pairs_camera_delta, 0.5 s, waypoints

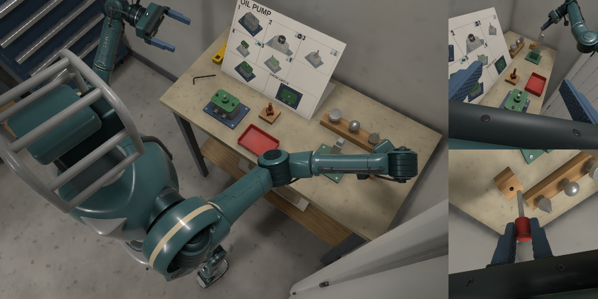R 469 26 965, 28 -4 96, -58 -80 14, 20. L -142 -360 1036, 92 39 2, -35 85 -40, 110. Base. Camera 1100, -9 -42 -90

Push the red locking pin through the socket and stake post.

R: position x=-16 y=+35 z=+2 rotation rx=+16.7 ry=-7.7 rz=+28.5 grip=-20 | L: position x=+0 y=+0 z=+0 | base forward=+0 left=+0 turn_left=+0.0
